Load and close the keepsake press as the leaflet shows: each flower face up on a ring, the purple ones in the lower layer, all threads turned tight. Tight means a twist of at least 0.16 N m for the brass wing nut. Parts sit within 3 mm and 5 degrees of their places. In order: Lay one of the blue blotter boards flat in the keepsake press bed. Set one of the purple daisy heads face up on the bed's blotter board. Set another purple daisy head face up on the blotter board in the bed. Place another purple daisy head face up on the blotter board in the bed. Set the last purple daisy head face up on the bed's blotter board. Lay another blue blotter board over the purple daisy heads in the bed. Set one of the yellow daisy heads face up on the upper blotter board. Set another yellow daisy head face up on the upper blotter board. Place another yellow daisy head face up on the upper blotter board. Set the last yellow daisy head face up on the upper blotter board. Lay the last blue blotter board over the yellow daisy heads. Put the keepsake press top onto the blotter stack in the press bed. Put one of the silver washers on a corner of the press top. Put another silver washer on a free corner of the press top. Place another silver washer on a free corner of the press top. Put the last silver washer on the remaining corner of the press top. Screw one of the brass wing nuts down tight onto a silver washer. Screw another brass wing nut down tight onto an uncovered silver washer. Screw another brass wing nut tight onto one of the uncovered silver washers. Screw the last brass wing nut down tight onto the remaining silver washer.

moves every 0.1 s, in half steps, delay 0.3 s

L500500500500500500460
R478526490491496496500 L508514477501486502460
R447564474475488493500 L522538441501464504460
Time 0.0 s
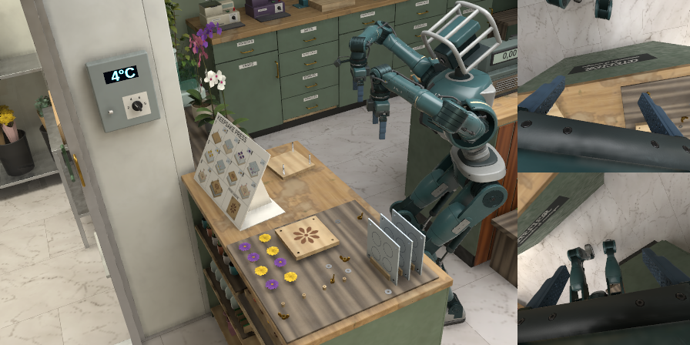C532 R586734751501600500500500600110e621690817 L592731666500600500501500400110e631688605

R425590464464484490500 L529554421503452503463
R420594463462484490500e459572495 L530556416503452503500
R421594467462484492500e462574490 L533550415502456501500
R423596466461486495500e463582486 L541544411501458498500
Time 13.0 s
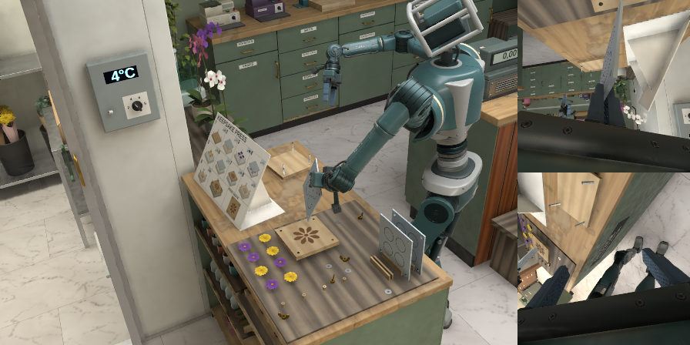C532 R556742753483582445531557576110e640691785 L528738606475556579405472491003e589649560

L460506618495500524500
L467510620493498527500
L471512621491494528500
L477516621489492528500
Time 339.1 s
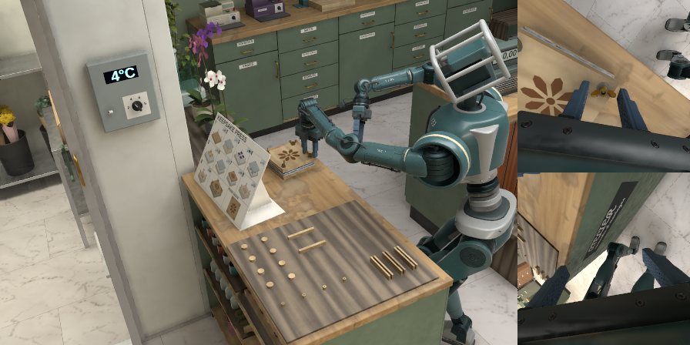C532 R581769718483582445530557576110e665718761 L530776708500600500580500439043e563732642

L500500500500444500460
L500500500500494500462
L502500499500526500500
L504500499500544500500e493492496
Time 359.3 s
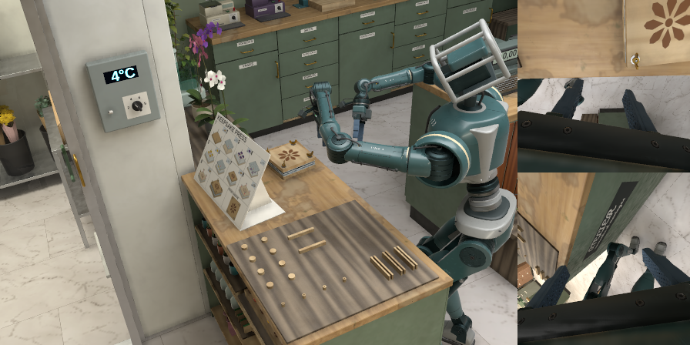C532 R581769718483582445530557576110e665718761 L542753694500600501482499598060e550719622

done
